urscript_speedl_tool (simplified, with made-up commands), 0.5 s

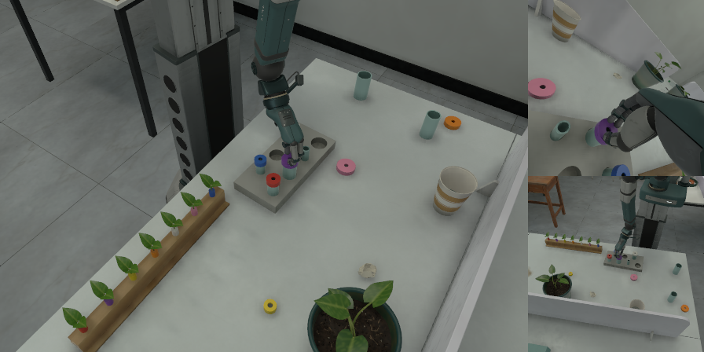R 68 831 779, 0 100 0, 39 0 -92, 17, tips 15 31 124, 24 62 125, 7 64 125. Base. Camera 938, 0 76 65, 100 0 0

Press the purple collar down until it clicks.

speedl(in_tool([0.000, 0.000, 0.029, 0.00, 0.00, 0.00]), a=5)
rq_move(201)
set_thumb([0.000, -0.004, 0.000])
set_index([0.002, 0.007, 0.001])
set_middle([0.000, 0.000, 0.000])
set_base([0.000, 0.000, 0.000])
